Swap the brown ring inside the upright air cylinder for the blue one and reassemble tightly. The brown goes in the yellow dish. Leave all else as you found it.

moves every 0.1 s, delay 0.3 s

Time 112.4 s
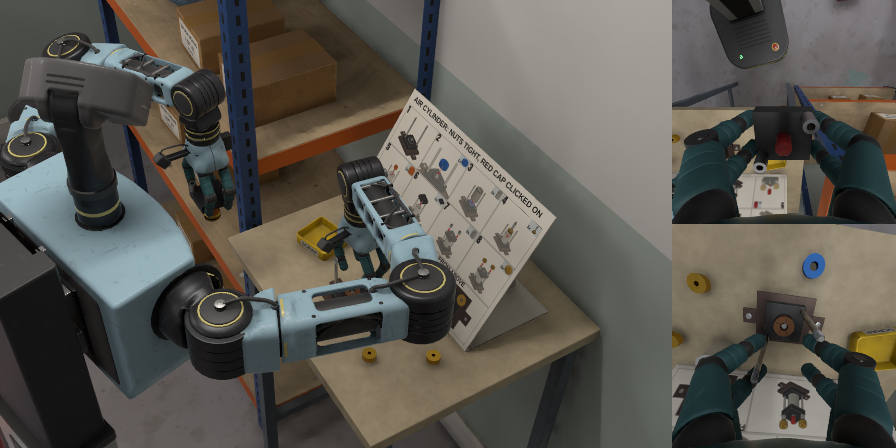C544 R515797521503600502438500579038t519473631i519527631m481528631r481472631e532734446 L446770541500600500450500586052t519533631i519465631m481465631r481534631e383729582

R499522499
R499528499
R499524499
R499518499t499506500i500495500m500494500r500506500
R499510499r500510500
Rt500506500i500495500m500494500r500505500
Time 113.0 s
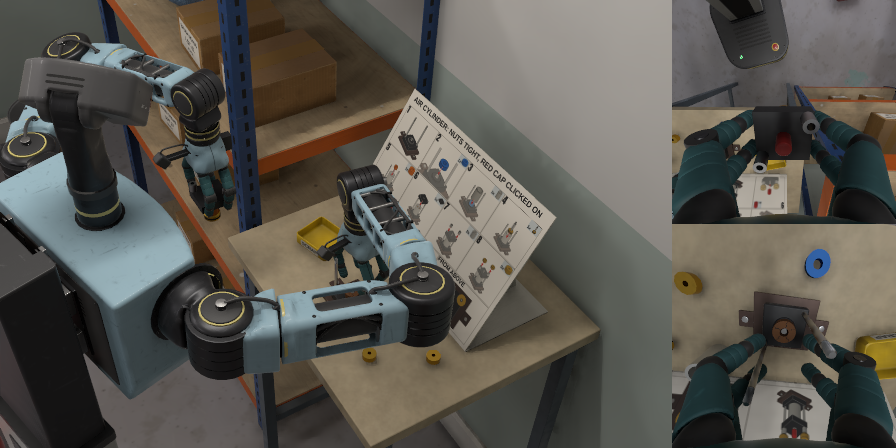C544 R515803521502600502438500579038t519473631i519527631m481528631r481472631e532736446 L446770541500600500450500586052t519533631i519465631m481465631r481534631e383729582

Rt500505500i500495500m500494500r500505500
R500500499i500495500m500495500r500504500
Rt500502499i500498499m500497499r500503499
Rt500505498i500493498m500494498r500507498
Rt500508497i500488496m500490496r500510496
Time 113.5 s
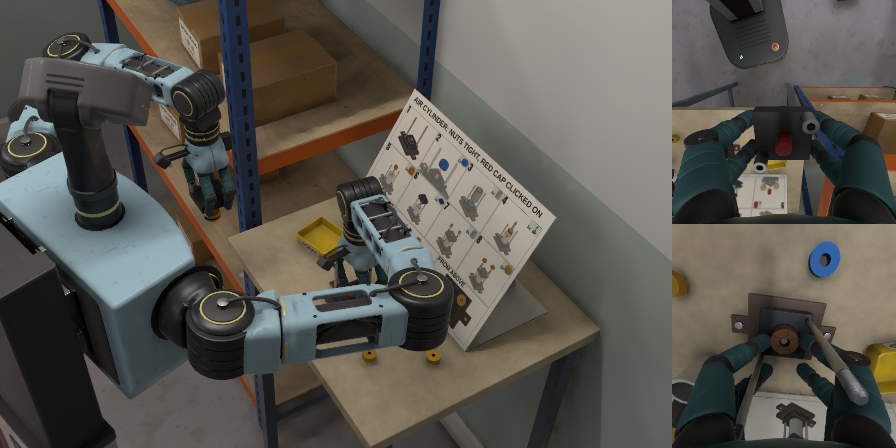C544 R515808521503600502438500579026t519480632i519522631m481520631r481480631e531739447 L446770541500600500450500586052t519533631i519465631m481465631r481534631e383729582

Rt500509497i500487496m500489496r500511496
R499497499t500509497i500486495m500491497r500509497
R499492499t500509497
R499484499
R499475499r500501500
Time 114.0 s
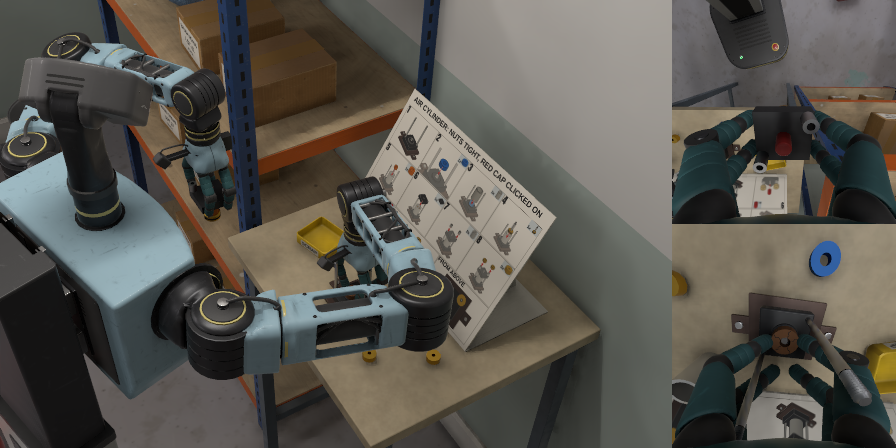C544 R515808521502600502438500579023t519482631i519521631m481510628r481491628e531739446 L446770541500600500450500586052t519533631i519465631m481465631r481534631e383729582

R500464499
R500451500
R499442500500499500500e500474500
R498437502
R496444506500497500500
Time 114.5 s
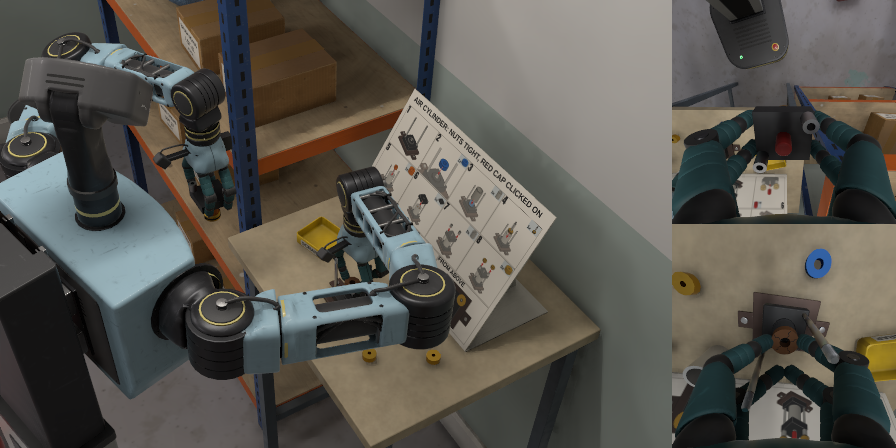C544 R515799521503600502438500579022t519482631i519520631m481507627r481493627e532735445 L446770541500600500450500586052t519533631i519465631m481465631r481534631e383729582

R492457513500497500500
R488477523501496499500
R484498533501495499500
R480517541502494499500
R477530546502495499500
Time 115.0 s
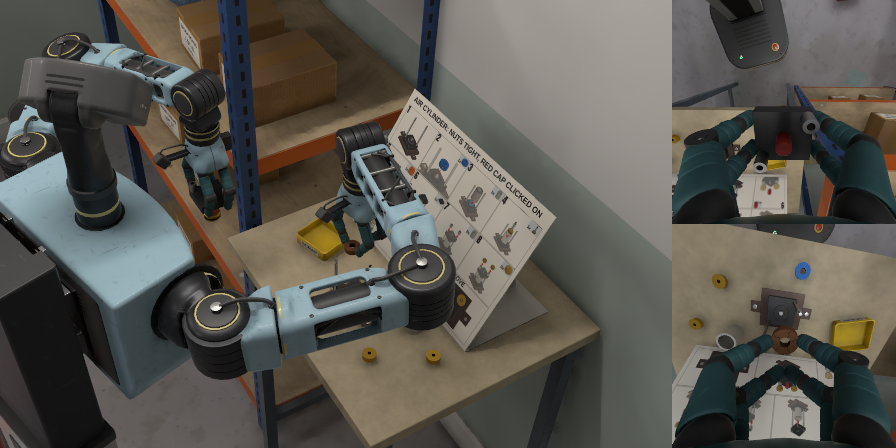C544 R513777524503600503436499577022t519482631i519520631m481507627r481493627e531726449 L446770540500600500450500586052t519533631i519465631m481465631r481534631e383729582

R476537548503495499500e477514545
R475540549503495499500
R477539547503495499500
R479536543503496499500
R483529534503497499500
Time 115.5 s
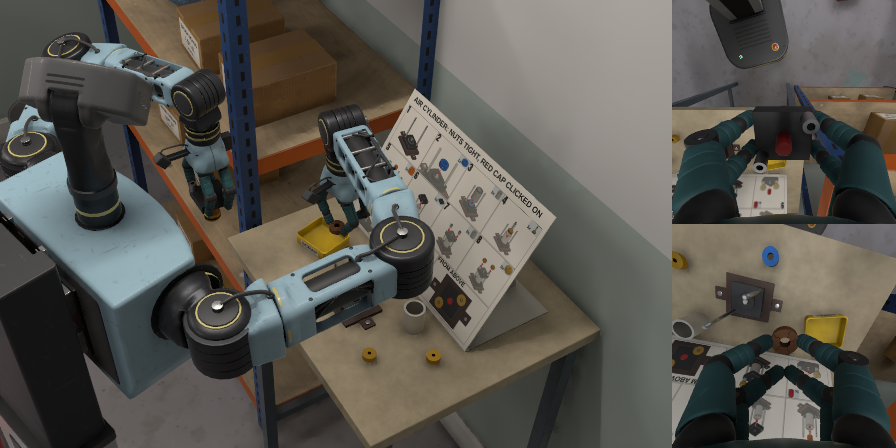C544 R505786542503600504431499572022t519482631i519520631m481507627r481493627e522730467 L446770541500600500450500586052t519533631i519465631m481465631r481534631e383729582

R487521524
R492513514
R496506506502499500500
hold
hold
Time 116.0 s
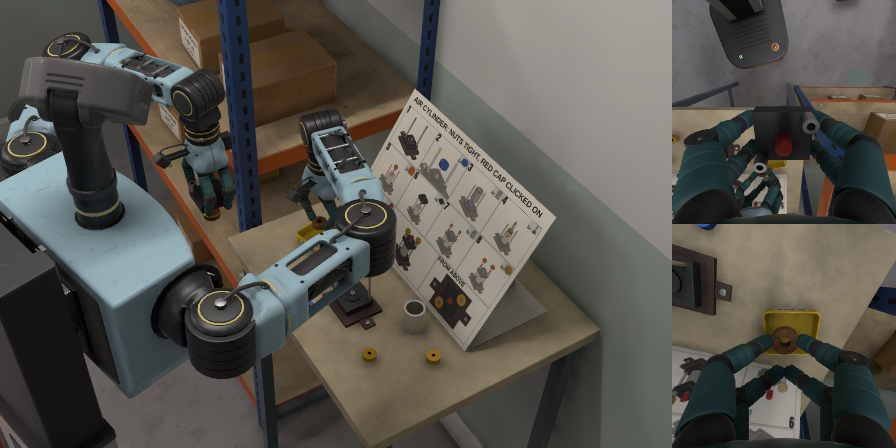C544 R498798558504600506427498568022t519482631i519520631m481507627r481493627e512736480 L446770541500600500450500586052t519533631i519465631m481465631r481534631e383729582

hold
hold
hold
hold
R500507498
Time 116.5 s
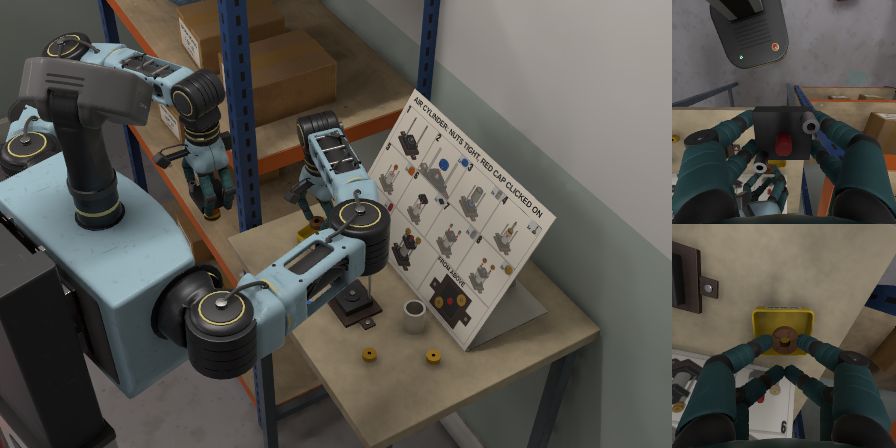C544 R497799559504600508427497568022t519482631i519520631m481507627r481493627e511737480 L446770541500600500450500586052t519533631i519465631m481465631r481534631e383729582

R500516499
R500528499
R500534499
R500531498
R500522498
R500512498
